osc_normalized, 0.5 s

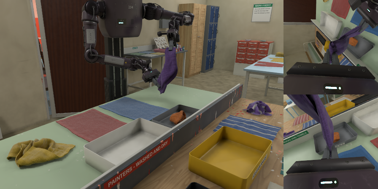R 475 64 187, 83 16 -53, 8 -98 -17, 4. L 508 114 409, 58 -52 -63, -37 51 -77, 6. Base. Camera 1564 -671 562, -83 46 -31, 49 87 0

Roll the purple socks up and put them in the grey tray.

[0.027, -0.013, 0.003, 0.419, 0.069, -0.055, 0.91, -0.104, 0.108, -0.040, -0.049, -0.017, -0.026, 0.91, 0.000, 0.000, 0.000]
